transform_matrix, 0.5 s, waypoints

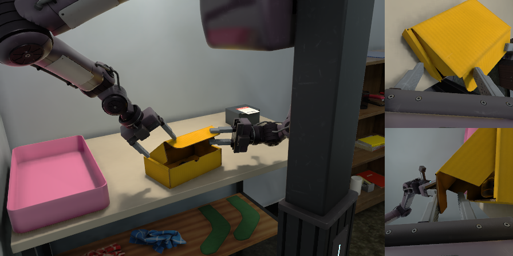R 292 -79 128, 54 84 8, 18 -2 -98, 32. L 352 98 137, -6 -60 -80, -55 -65 53, 91. Base. Camera -373 616 500, 70 -63 -33, -68 -73 -5
right matrix: 0.822 0.176 0.542 0.292 -0.548 -0.018 0.836 -0.079 0.156 -0.984 0.082 0.128; gripper: 0.032
left matrix: 0.833 -0.549 -0.065 0.352 -0.474 -0.649 -0.595 0.098 0.285 0.527 -0.801 0.137; gripper: 0.091
base: 0.000 0.000 0.000

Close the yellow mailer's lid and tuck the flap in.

right matrix: 0.822 0.175 0.543 0.292 -0.548 -0.018 0.836 -0.079 0.157 -0.984 0.081 0.128; gripper: 0.050
left matrix: 0.833 -0.549 -0.066 0.348 -0.475 -0.648 -0.595 0.098 0.284 0.527 -0.801 0.128
